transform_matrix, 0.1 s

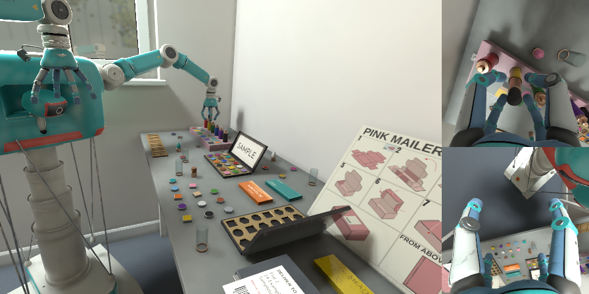R 288 26 307, 0 0 -100, 0 100 0, 126, tips 0 -73 123, 72 0 123, 0 72 123, -72 0 123. L 127 825 106, -2 0 -100, 67 74 -1, 43, tips 0 29 122, 29 0 123, 0 -28 122, -28 0 122. Base. Camera 1032 -212 402, -58 74 -33, 78 63 4
right matrix: -1.000 0.000 -0.002 0.288 0.000 1.000 0.000 0.026 0.002 0.000 -1.000 0.307; gripper: 0.126; thumb: 0.000 -0.073 0.123; index: 0.072 0.000 0.123; middle: 0.000 0.072 0.123; ring: -0.072 0.000 0.123
left matrix: -0.743 0.668 -0.025 0.127 0.668 0.744 0.005 0.825 0.021 -0.013 -1.000 0.106; gripper: 0.043; thumb: 0.000 0.029 0.122; index: 0.029 0.000 0.123; middle: 0.000 -0.028 0.122; ring: -0.028 0.000 0.122
base: 0.000 0.000 0.000

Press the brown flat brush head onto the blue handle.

right matrix: -1.000 0.000 -0.001 0.288 0.000 1.000 0.000 0.026 0.001 0.000 -1.000 0.307
left matrix: -0.743 0.668 -0.024 0.128 0.668 0.744 0.005 0.825 0.021 -0.013 -1.000 0.119; gripper: 0.046; thumb: 0.000 0.030 0.123; index: 0.031 0.000 0.123; middle: 0.000 -0.030 0.123; ring: -0.029 0.000 0.122
